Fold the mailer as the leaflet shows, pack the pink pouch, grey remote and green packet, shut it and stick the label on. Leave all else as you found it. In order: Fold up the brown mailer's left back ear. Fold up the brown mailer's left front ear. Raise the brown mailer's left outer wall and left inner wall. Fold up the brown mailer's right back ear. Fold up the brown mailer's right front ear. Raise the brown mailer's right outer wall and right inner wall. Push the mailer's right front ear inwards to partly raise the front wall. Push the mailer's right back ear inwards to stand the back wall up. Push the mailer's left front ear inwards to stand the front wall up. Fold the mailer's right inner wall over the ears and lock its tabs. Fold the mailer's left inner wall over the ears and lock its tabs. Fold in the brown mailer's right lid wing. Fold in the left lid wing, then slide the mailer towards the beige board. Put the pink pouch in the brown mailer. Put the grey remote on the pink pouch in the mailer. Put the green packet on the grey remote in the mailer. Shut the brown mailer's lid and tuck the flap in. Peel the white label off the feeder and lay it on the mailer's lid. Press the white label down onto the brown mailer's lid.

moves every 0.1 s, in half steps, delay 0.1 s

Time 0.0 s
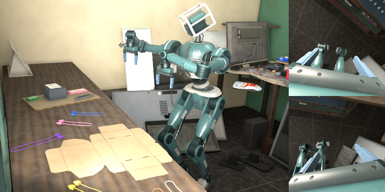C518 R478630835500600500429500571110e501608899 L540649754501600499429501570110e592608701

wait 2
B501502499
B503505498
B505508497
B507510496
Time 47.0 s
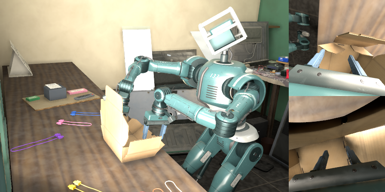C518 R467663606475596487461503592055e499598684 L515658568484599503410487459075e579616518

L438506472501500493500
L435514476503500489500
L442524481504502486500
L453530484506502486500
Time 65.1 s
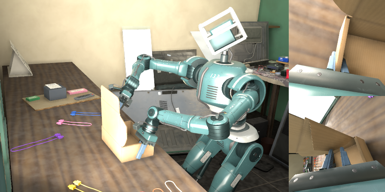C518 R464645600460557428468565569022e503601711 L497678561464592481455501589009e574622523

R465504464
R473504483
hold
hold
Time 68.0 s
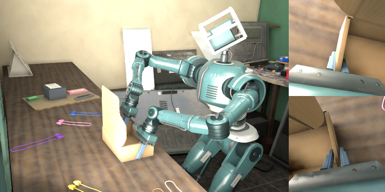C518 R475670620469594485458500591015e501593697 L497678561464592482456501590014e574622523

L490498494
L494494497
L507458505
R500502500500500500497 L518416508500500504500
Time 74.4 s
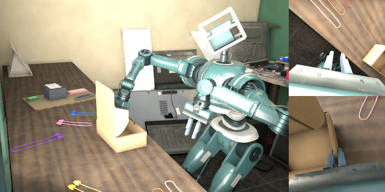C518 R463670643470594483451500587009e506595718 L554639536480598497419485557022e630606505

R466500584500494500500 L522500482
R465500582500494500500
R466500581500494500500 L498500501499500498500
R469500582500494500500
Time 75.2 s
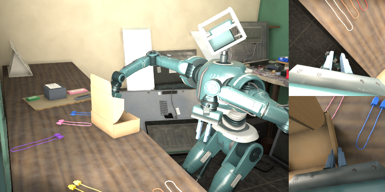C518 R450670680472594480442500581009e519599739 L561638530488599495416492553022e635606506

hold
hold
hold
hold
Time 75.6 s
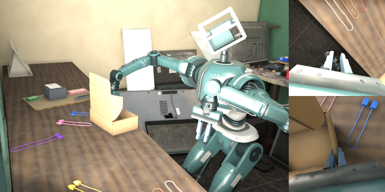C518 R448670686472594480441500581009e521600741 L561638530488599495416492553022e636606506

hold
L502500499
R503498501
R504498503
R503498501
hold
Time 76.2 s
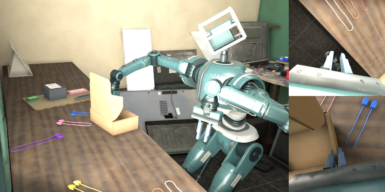C518 R448670686472594480441500581009e521600741 L562638530488599495416492553022e636606506

hold
R500500500498500501531
hold
hold
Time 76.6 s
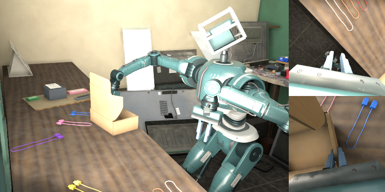C518 R448670686472594480441500581015e521600741 L562638530488599495416492553022e636606506

hold
R500500500
hold
R501494502
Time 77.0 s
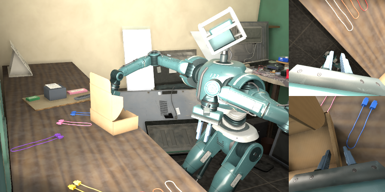C518 R448670686472594479441500581040e521600742 L562638530488599495416492553022e636606506

R507468505
R512440510502498499500
R514426522503498496500
R515428533505500493500
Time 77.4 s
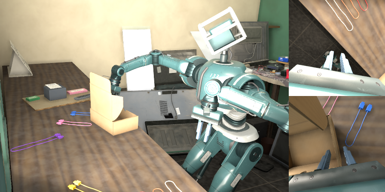C518 R450662688473594480440500580040e523599743 L562638530488599495416492553022e636606506

R514434552510500488500
R512440564511500487500
R508464545507500492500
R504488516
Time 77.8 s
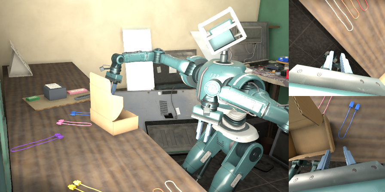C518 R453648699480597485440500580040e527597747 L562638530488599495416492553022e636606506

R500500500502500499500
hold
hold
B500499501
B500497502
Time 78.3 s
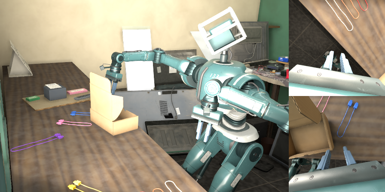C518 R454647699481597486440500580040e527597747 L562638530488599495416492553022e636606506

B499495503
R498500501 B498493504
B498491505
B498488506
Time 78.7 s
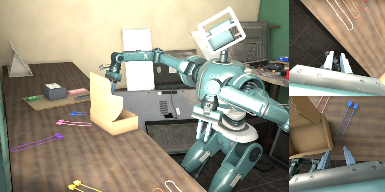C518 R453648700481597486440500580040e526597748 L562638531488599495415492553022e637606508

B497486507
B496484509
B496483510
B496481511
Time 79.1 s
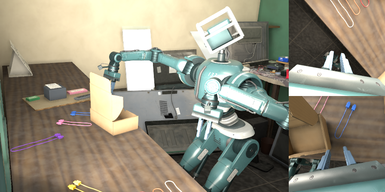C518 R450648702481597485438500578040e522597752 L563638536488599495414492551022e638606514

B496478512
B496476513
B495475514
B494474515
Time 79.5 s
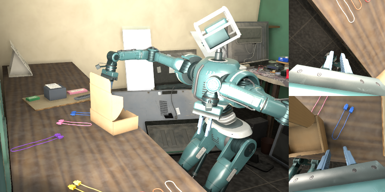C518 R447647705482597485436500576040e516597758 L565638542488599495413492548022e641606525

B494472516
B494470517
B494468518
B494467519
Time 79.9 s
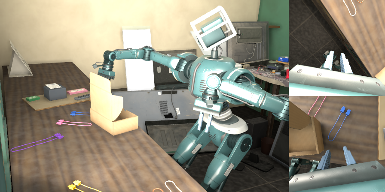C518 R440647710483597484432500573040e508597765 L567638553488599494410492543022e644606538

B494466519
B493465520
B493464520
B493463521
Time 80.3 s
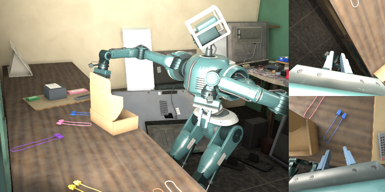C518 R433647714484597483427500569040e498597773 L569638565489599493408492538022e646606555

B493462521
B492461522
B492460522
B492460523
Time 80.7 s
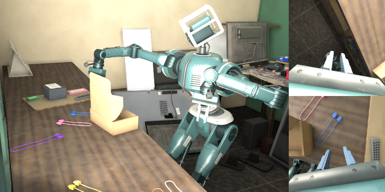C518 R425648719485597482423500564040e486597782 L570638579489599493406492532022e648606573

B492460523
B492459523
B492459523
B492459523
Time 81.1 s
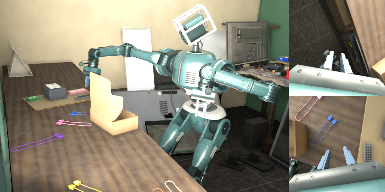C518 R416647723486597481419500559040e473597791 L571638594490599492404492526022e648606593

B492459523
B492459523
B493459523
B493459523
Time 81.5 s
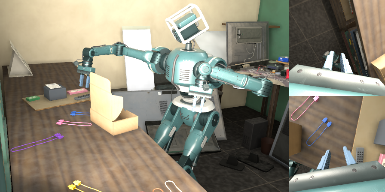C518 R407647727487597480415500553040e458597798 L570638609490599491402492519022e648606614

B492460523
B492460522
B492461522
B493462522
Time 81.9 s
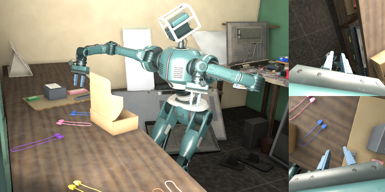C518 R397647731489597479412500547040e444597805 L568638623491599490401492512022e645606634

B493463521
B493464520
B493465520
B493466519
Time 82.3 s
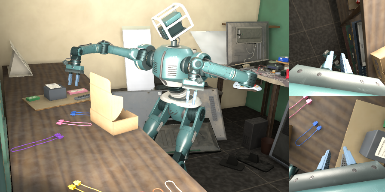C518 R388647733490597478409500541040e430597810 L565638637492599490400492506022e642606652

B494467518
B494469517
B494470517
B494472516
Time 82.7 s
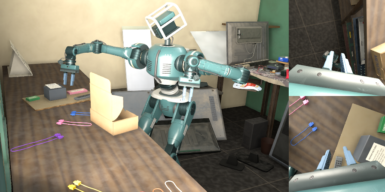C518 R380648734491597478407500536040e418597814 L562638648492599489400492500022e638606668

B495474515
B495475514
B495477513
B496479512
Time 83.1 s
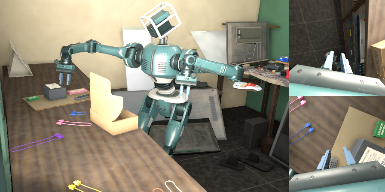C518 R374647735492597477405500532040e407597816 L560638658493599489400492496022e634606681

B496481511
B496482510
B497484509
B498487508
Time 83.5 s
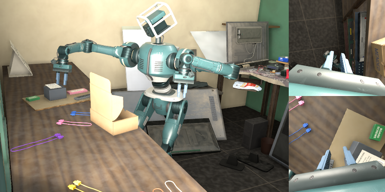C518 R369648736493597477404500529040e400597818 L557638664493599489401492492022e631606690

B498489506
B498491505
B498493504
B499495503
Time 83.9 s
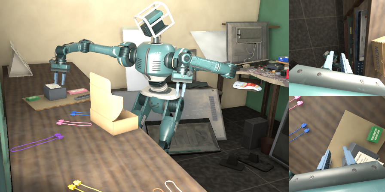C518 R366647736494597477404500527040e395597819 L556638668493599489401492490022e629606695

B499497501
hold
hold
hold
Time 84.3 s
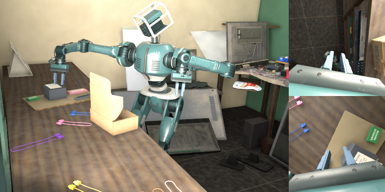C518 R365648736494597477403500526040e394597819 L555638670493599489401492490022e628606697

hold
hold
R517502550500518500537
R536504601502536499500
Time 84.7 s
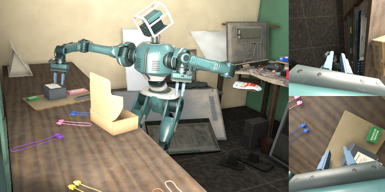C518 R366648737493597477404500527041e394597819 L555638670493599489401492490022e628606697

R543506622502542499500
R542506621502542499500
R544508620502542499500
R544508621502544499500e566568589
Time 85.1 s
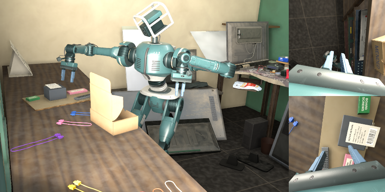C518 R375649762487597481417500555076e401608840 L555638670493599489401492490022e628606697

R542516621504546498500e574570583
R539528611503544496500e580562573
R529552580501528497500e572544554
R518568542502512499500e552526538
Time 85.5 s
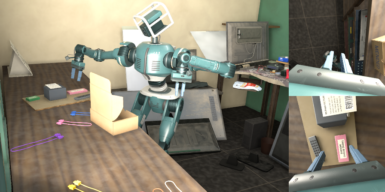C518 R384653787483598486438500579077e417622858 L555638670493599489401492490022e628606697

R508550516502502499500
hold
hold
hold
R497526499500500500492
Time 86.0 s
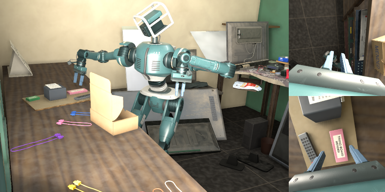C518 R386662790483598487440500580077e424625863 L555638670493599489401492490022e628606697

R497552499
R498556501
R500544500e508508502
R500536500
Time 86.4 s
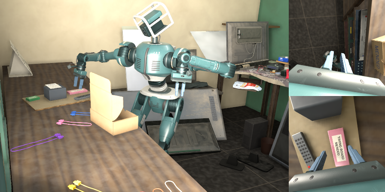C518 R385670790483598488440500580069e425625864 L555638670493599489401492490022e628606697

R500532500
R500520500
hold
R500500500
